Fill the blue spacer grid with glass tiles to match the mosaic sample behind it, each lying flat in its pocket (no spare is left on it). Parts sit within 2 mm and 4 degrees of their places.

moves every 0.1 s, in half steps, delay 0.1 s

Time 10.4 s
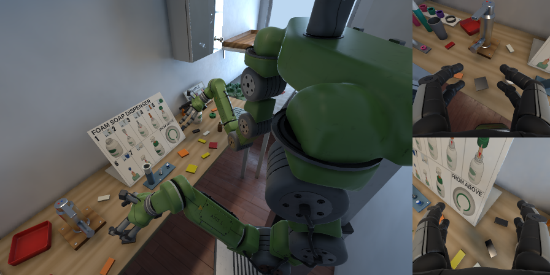C539 R465644475426566490487500599126t518426647i518574647m482574647r482426647e538642420 L434641326424565506507500600066t518541647i518460646m482460646r482540646e544641301

R484578505504484479500 L491582509498470499500
R497562523504488479500 L485588503500482500500
R510542537505492482500 L485578499
R512526533504494488500 L491556495
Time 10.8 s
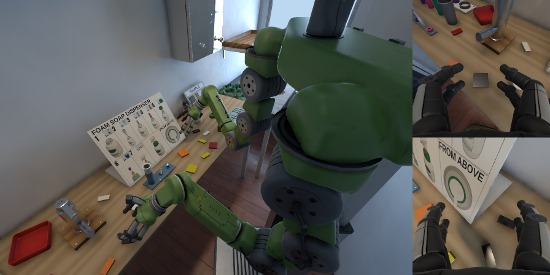C539 R462660476436575484476500597126t518426647i518574647m482574647r482426647e536642423 L432656327425566489486500599066t518541647i518460646m482460646r482540646e543643301

R508516520503496495500 L496536495
R504508506 L499518497
hold
R501498498
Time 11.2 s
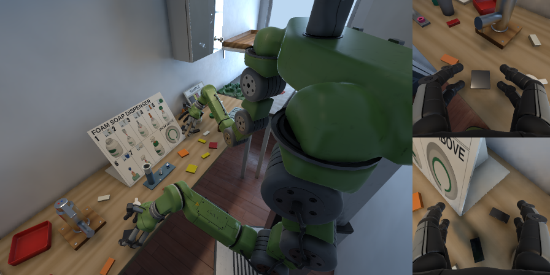C539 R464664482440579483473500596126t518426647i518574647m482574647r482426647e534640427 L430664327425566490486500599066t518541647i518460646m482460646r482540646e544643301

hold
hold
hold
R502510496
R502522496
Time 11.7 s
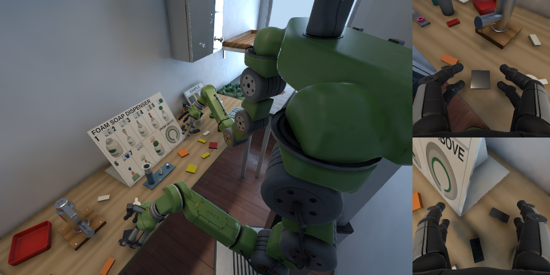C539 R464664482440579483473500596126t518426647i518574647m482574647r482426647e534640427 L430665327425566490486500599066t518541647i518460646m482460646r482540646e544643301

R502526496
R502522496
R503518499501500498500
R501512498
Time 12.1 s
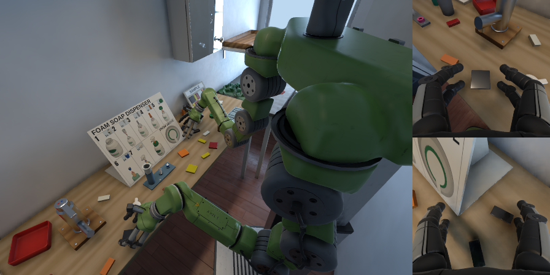C539 R464669481440579483473500596126t518426647i518574647m482574647r482426647e535641426 L430664327425566490486500599066t518541647i518460646m482460646r482540646e544643301

R501504494
R499500488
R498500483
R497500480
